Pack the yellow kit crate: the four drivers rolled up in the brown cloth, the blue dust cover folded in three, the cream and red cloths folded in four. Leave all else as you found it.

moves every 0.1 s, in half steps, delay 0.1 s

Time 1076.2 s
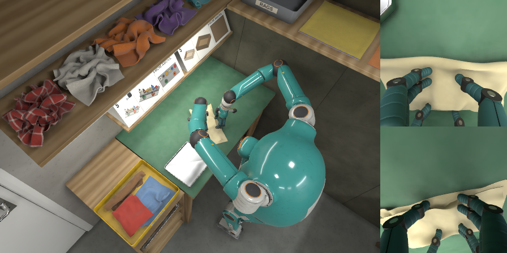C560 R549854466481598492516495402053t500465646i512534647m488534646e623766497 L524855458508600500470503595044t500531645i512470646m488470646e516769389

L497494498
Rt500501500 L496490499499500502500
Rt500501500 L494488498i500501500
Rt500501500 L492492497500500497500i500501500
Rt500499500 L490496497
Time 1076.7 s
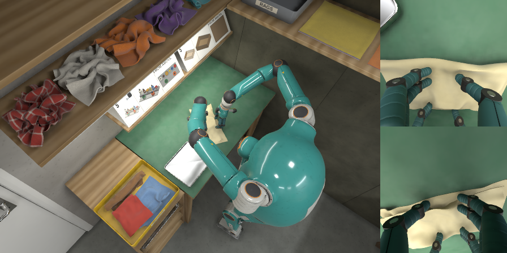C560 R549854466481598492516495401052t500465646i512534647m488534646e623766497 L522853458507600499470503595045t500531646i512469647m488470646e515767389

Rt500499500 L488498496
L492504497
L496510499
L500512500
L500508500
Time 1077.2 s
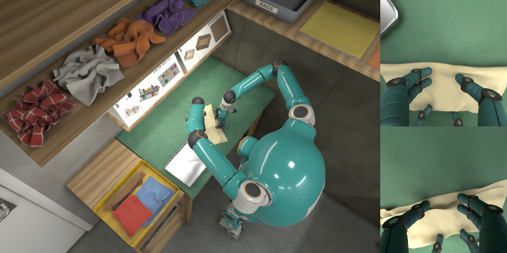C560 R549854466481598492516495402053t500465645i512534647m488534646e623766497 L520853457509600499470504595044t500531646i512470647m488470646e514768388

hold
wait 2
L502502501
R503506500 L502504501
L500506500
L500506500
